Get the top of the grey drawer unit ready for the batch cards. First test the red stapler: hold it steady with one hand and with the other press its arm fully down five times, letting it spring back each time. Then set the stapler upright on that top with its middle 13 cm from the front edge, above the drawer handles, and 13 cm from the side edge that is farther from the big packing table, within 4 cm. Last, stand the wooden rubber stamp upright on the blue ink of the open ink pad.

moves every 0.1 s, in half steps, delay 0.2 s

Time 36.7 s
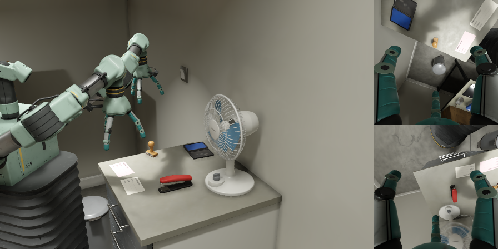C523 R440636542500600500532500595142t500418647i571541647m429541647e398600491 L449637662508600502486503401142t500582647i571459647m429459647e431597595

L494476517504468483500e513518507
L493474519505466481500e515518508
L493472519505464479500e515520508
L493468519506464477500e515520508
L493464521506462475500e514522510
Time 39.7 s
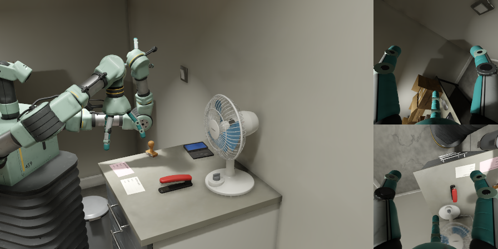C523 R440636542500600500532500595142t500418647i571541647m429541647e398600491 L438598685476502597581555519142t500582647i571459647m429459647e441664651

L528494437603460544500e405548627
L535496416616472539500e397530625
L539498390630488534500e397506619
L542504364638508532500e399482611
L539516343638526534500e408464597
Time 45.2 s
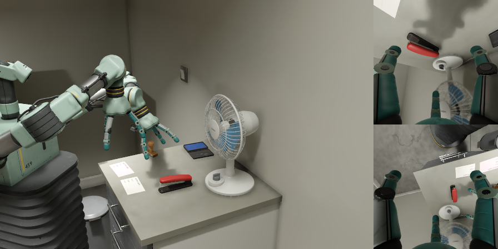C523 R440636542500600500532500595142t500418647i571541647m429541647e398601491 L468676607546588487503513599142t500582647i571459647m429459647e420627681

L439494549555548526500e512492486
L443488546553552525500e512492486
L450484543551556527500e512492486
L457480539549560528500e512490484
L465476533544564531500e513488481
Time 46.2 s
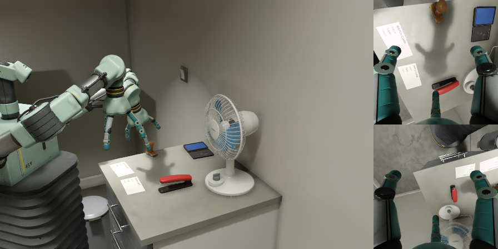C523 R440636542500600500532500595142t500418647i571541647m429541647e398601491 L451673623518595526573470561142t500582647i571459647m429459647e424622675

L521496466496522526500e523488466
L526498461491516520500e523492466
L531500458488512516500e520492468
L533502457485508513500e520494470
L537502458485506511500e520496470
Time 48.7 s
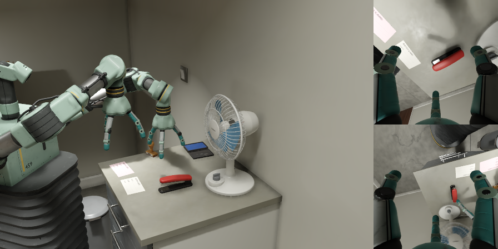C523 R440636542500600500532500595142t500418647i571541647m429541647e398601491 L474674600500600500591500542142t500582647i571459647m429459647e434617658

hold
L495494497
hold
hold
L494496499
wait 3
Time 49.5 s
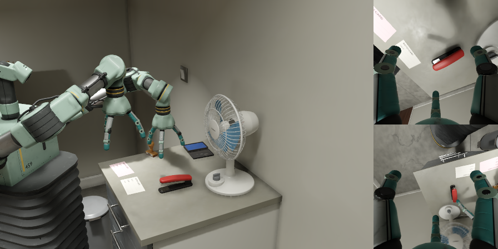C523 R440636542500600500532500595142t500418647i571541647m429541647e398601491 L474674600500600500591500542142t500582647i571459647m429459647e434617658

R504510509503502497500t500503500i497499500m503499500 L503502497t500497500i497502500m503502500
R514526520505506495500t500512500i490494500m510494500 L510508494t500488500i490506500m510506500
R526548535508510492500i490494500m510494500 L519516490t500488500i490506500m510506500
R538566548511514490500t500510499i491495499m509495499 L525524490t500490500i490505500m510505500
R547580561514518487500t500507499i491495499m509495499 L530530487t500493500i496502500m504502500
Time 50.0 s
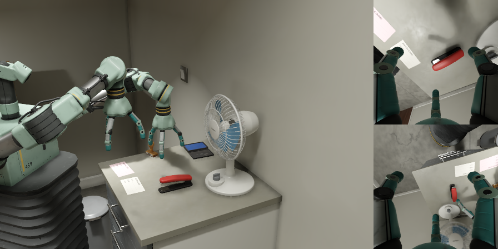C523 R442639545502600502534497594128t500428647i562536647m438536647e400604491 L475675599500600500591500542128t500572647i563464647m438464647e435618657

R553590569514520485500t500506500i490494500m510494500 L534534486t500494500i496502500m504502500
R556594575516522483500t500505500i490494500m510494500 L539538483i497502500m503502500
R556598575516522483500t500506500i489494500m511494500 L544542482t500501500i497502500m503502500
R555598577516522483500t500507500i490494500m510494500 L546546480t500500499
R558600576516522483500t500508500i490494500m510494500 L548546481t500501500i496502500m504502500
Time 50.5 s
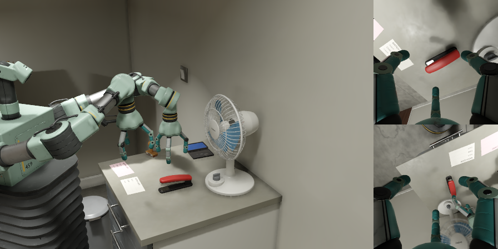C523 R453656558511599510545486588100t500438646i548528647m452528647e408621497 L483682597500600500591500542113t500564647i556467647m444467647e439623652

R557598578516522483500t500509500i490494500m510494500 L544542482t500490501i486508501m514508501
R556598575516522483500t500509500i490494500m510494500 L539538483t500498500i497502500m503502500
R551590570516520483500t500509500i490494500m510494500 L532532485t500501500i503498500m497498500
R544580562514518485500t500511500i490494500m510494500 L528526488t500504499
R535562550512514486500t500512500i490494500m510494500 L521520491m495497499
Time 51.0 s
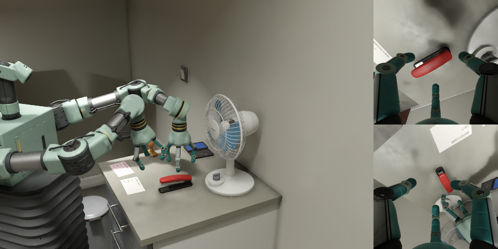C523 R465675573523596518555472578069t500451646i534519647m466519647e413639506 L491691593499600500591501542102t500561647i550471647m450471647e443629645

R526546537509510490500t500512500i489494500m510494500 L515514491
R517528523t500512500i496498500m504497500 L510508494
R507514512503504497500t500512500i495497500m505497500
R501506504t500512500
Rt500505498i489494496m511494496
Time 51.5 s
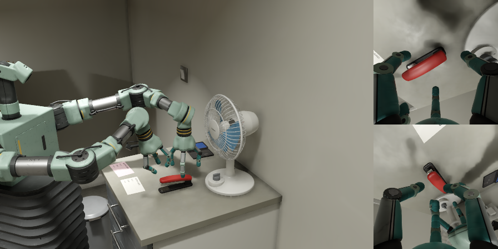C523 R471685580530593521558464573040t500469647i523513647m477513647e414647512 L495694592500600500591500542111t500563646i555468647m445468646e444631642

Rt500502500i498499500m502499500
Rt500505498i493496497m507496497 L496498499
Rt500514495i486492493m514492493
Rt500499500i501501500m499501500
Rt500497502i507504503m493504503
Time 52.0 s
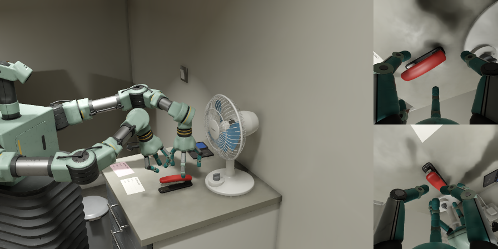C523 R471685581531593521559464572017t500480644i513507644m487507643e414648512 L495694592500600500591500542111t500563646i555468647m445468646e444632641

hold
R496494499
R495494497
hold
R495494497
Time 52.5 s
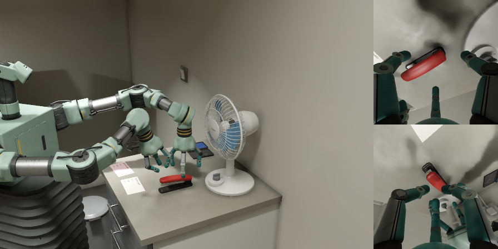C523 R471685581531593521559464572029t500477646i519511646m481511646e414648512 L495694592500600500591500542111t500563646i555468647m445468646e444632642

hold
hold
hold
R498508500t500501500i499499500m501500500 L498516500t500496500m502501500
R501520502t500504500i496498500m504498500 L498534500t500486500i493505499m509505500
R505534505 L498554500t500486500i491505499m511506500e509530490
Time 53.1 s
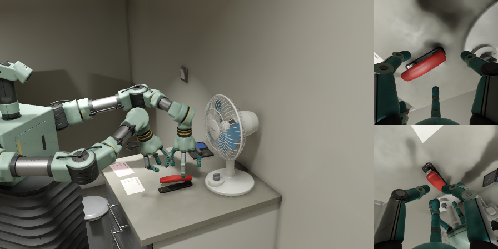C523 R471685580531593521559464572029t500477646i519511646m480511646e414648511 L495694592500600500591500542111t500563646i555468647m445468646e444632642

R507540506t500504500i496498500m504498500 L498560500t500491500i491506500m511506500
R507538506t500504500i496497500m504498500 L496560499i489506500m511506500
R505536505t500504500i496497500m504498500 L497552497t500499500i489506500m510506500
R503528503t500504500i496497500m504498500 L496540499t500497500i490506500m510506500
R501522502t500504500i496498500m504497500 L496530499t500492500i490506500m510506500
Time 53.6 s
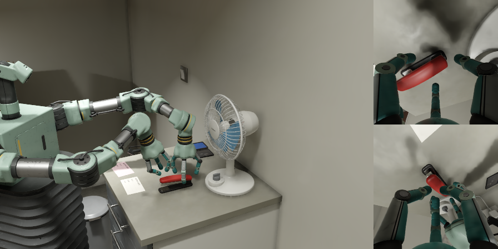C523 R472692582531593521559464572018t500483646i514508647m485509647e414652513 L495705592500600500591500542082t500550647i543475647m459476646e445637641

Rt500504500i496498500m504497500 Lt500488500i490506500m510506500
Rt500504500i496498500m504497500 L496508499t500488500i490506500m510506500
Rt500504500i495497500m505498500 Lt500488500i489506500m510506500
Rt500504500i495497500m505498500 Lt500488500i490506500m510506500
Rt500504500i495497500m505497500 Lt500488500i489506500m510506500
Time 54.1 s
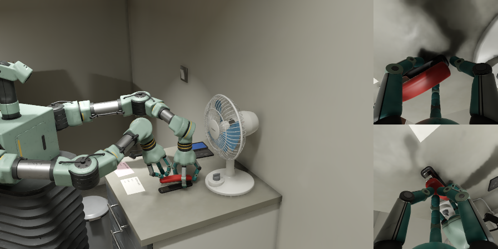C523 R473695582531593521559464572005t500489646i509505647m491505647e414654514 L495710592500600500591500542051t500537647i528484647m473484647e445640641

Rt500504500 Lt500488500i489506500m510506500
Rt500501499i497498498m503498498 Lt500497499i496502498m503502498
Rt500505498i492496496m507496496 Lt500487493i483510489m516510489
R497502497 Lt500477487i471518478m529517478
R496520499 Lt500472484i467520474m533519474
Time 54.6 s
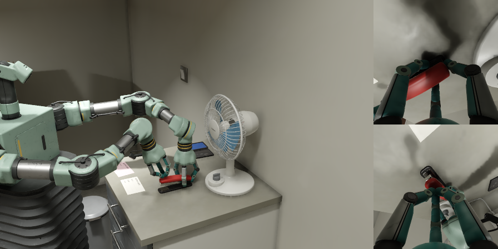C523 R473695582531593521559464572000t500491647i507503648m493503648e414654514 L495710592500600500591500542033t500528648i520488648m481489647e445640641

R496540499
R496556499m507496496 Lt500473486i469520476m532518476
R496562499t500508496i487493492m513493493
R498552500t500518489i475485480m526485480
Rt500527481i465479466m535479466
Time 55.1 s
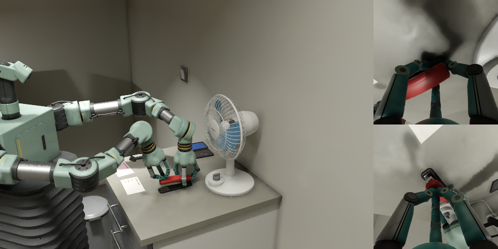C523 R473700582531593521559464572000t500494646i506504648m494504648e413658514 L495710592500600500591500542029t500526646i518489646m482490645e445640641

R500532498t500527481i465479465m536479465
Rt500526481
L499494496
L499494496500500500500
R501526496
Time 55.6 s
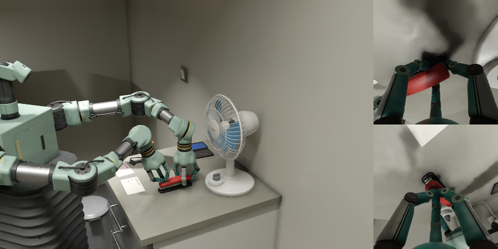C523 R472702582532592522558463572000t500495645i504504647m494503647e413660513 L495711592500600500591500542029t500527646i518489646m482490645e445640641

R501510496
R500490498
R500468498
R500452498
R499462498
R497478497
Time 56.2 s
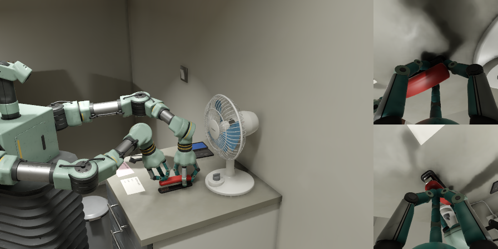C523 R473699582531593521559464572000t500496645i504504647m495504647e413657514 L495710592500600500591500542029t500526646i518489646m483490645e445640641

R496506499
R494530499
R494552499
R497558497
R499552498
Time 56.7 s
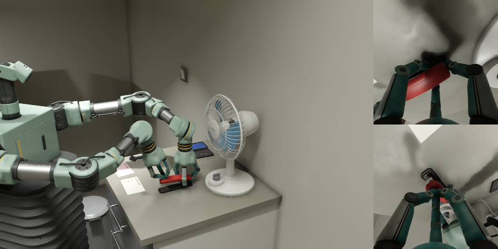C523 R473700582531593521559464572000t500495645i504504647m495503647e413657514 L495710592500600500591500542029t500526646i518489646m482490645e445640641

R500534498
R500510498
R500490498
R500468498 Li470521476m532517477
R500454498
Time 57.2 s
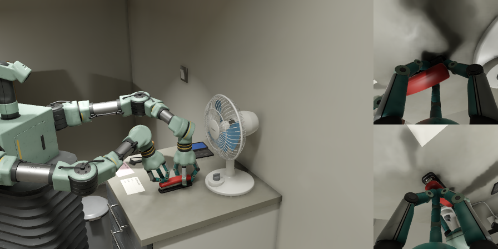C523 R473702582531592522559463572000t500495645i504504647m495503647e413659514 L495711592500600500591500542029t500526646i518489646m482490645e445640641

R497462497
R497478497
R497504497
R497530497
R496552499
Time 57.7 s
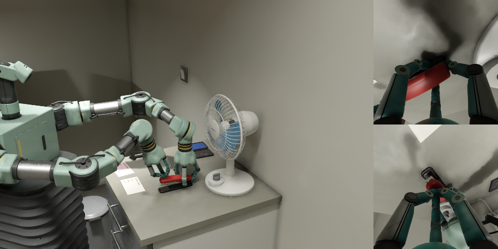C523 R473697582531593521559464572000t500495645i504504647m495503647e414655514 L496710592500600500591500542029t500526646i519489646m483490645e445640641

R496558499
R498552500
R499534498
R500510498
R500490498
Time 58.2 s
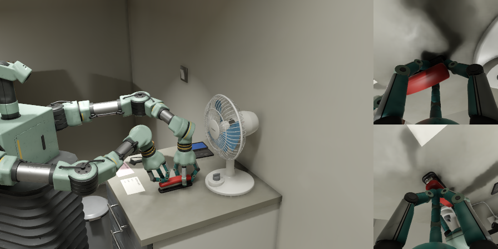C523 R473702582532592522558463572000t500496645i504504646m494503647e413659513 L495710592500600500591499542029t500527646i519490646m483490645e445640641

R500468498
R499454498
R497462497
R495478497
R497504497
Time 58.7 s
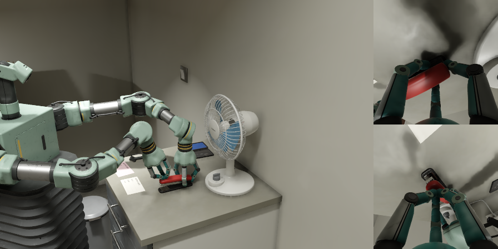C523 R473697582531593521559464572000t500495645i504504647m494503647e414655514 L496710592500600500591500542029t500527646i519489646m483490645e445640641

R496530499
R496552499
R496558499
R499552498
R499534498
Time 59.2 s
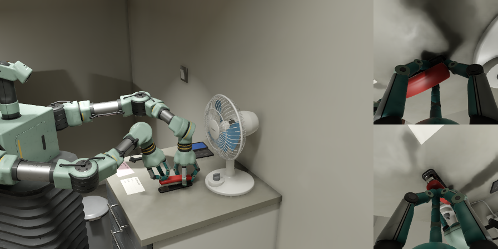C523 R473701582531593522559463572000t500495645i504504647m494503647e413658513 L495710592500600500591500542029t500527646i519490646m483490645e445640641

R501510496
R500490498
R500468498
R500452498
R499462498
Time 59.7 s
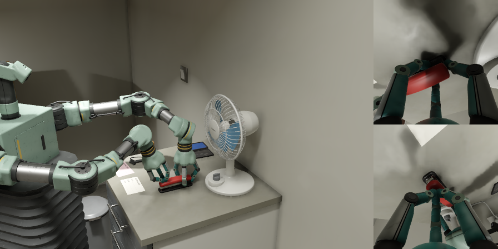C523 R473700582531593522559463572000t500496645i504504647m494503647e413658513 L496711592500600500591500542029t500527646i519490646m483490645e445640641

R497478497
R496506499
R494530499
R494552499 Lm530518478
R497558497
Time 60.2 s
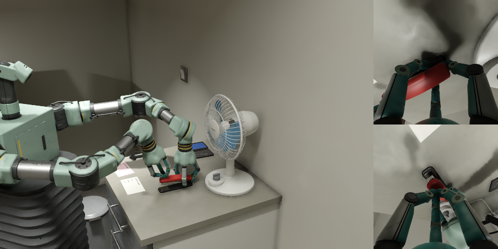C523 R473698582531593521559464572000t500495645i504504647m494503647e414656514 L496710592500600500591500542029t500527646i519490646m483490645e445640641

R499552498
hold
hold
hold
hold
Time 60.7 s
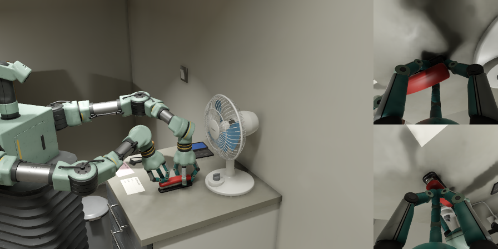C523 R472702582532592522558463572000t500496645i504504646m494503647e413659513 L495710592500600500591499542029t500527646i519490646m483491645e445640641

R501506496
R501480496
R498444493
R489414487
R462412462
R437420439e496468423
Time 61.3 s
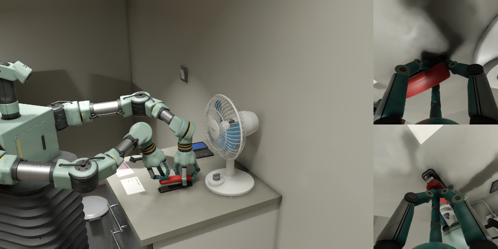C523 R473697582531593521559464572000t500495645i504504647m494503647e414655513 L496711592500600500591500542029t500527646i519490646m483490645e445640641

R413436417
R404450406 L494492499
R400458403 L496482499
R400462403 L496470499
R402466406 L496456499
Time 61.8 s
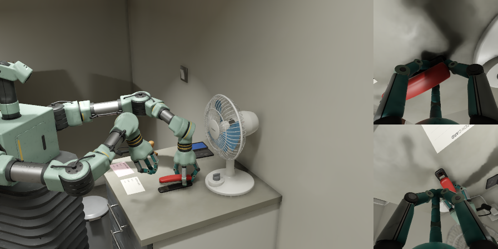C523 R459684568531592521559463572000t500495645i504504647m494503647e411650494 L495710592500600500591500542029t500527646i519490646m483490645e445640641

R407466409t500523484i468480470m533481469 L496446499
R415468417t500517488i475484478m526484477 L496448499
R427472429t500511492i482489486m519488485 L496454499
R448480450t500504497i490494493m511493492 L496470499
R470490472t500500499i496498498m504497497
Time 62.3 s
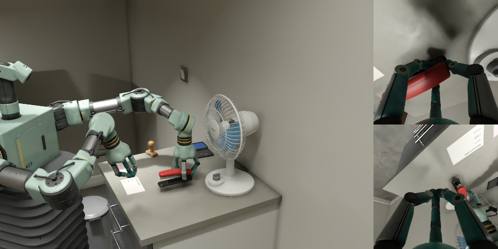C523 R442678551531593521559463572000t500494645i505504647m494503647e405648476 L495702592500600500591500542029t500527646i519490646m483490645e445635642

Rt500500499i496498498m504497497
Rm504497497
Ri496498497
R496496499
R495496497m504497497 L495494495
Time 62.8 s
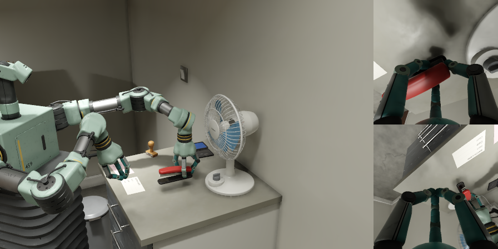C523 R438678548531593521559464572000t500491645i505504647m493502647e403647472 L495700592500600500591500542029t500527646i519490646m483490645e445635642

R483492486t500491502i506504501m494503501 L490494481
R473488475t500472503i525515503m476514502 L487494462
R468486470t500462501i532519501m469518501 L478496437i468520475m529518478
R470488472i532519499m468519499 L471496415
R478492480t500482498m480512498 L467496399e511492429
Rt500493499i510506498m490507498 L465496392
